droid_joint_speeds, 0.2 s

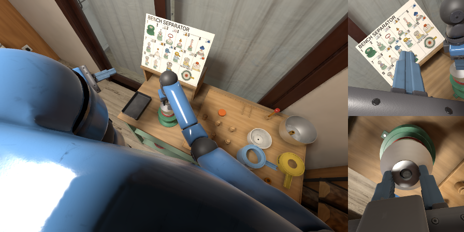R joints -52 37 69 -1 -98 7, 452 250 206, 10 11 -99, 70 -72 -1, 40. L joints 82 5 142 94 -107 103, 322 410 484, 92 -33 -21, -38 -63 -67, 0. Torso joints 717. Base. Camera 86 28 882, 40 20 -90, 45 -89 0

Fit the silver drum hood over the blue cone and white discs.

[-0.02, -0.19, 0.24, -0.07, 0.10, -0.04, 0.99, 0.00, 0.00, 0.00, 0.00, 0.00, 0.00, 1.00, 0.000, 0.000, 0.000, 0.00]
